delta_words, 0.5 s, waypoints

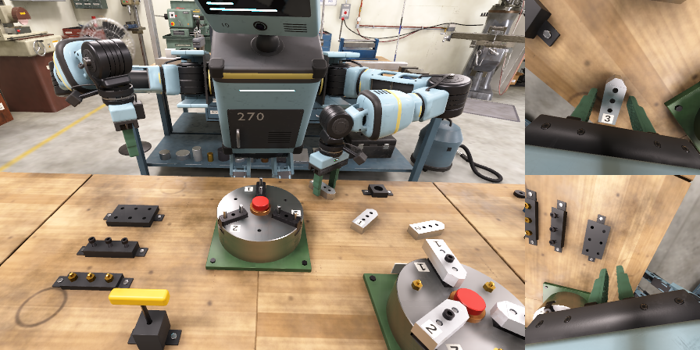R -315 309 591, 0 100 0, -50 0 87, 16. L 191 459 651, 0 100 0, -81 1 -58, 54. Base. Camera 480, 1 54 84, 100 -2 0

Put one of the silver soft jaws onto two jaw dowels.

R right 0 L right 0 close 53 B500500500
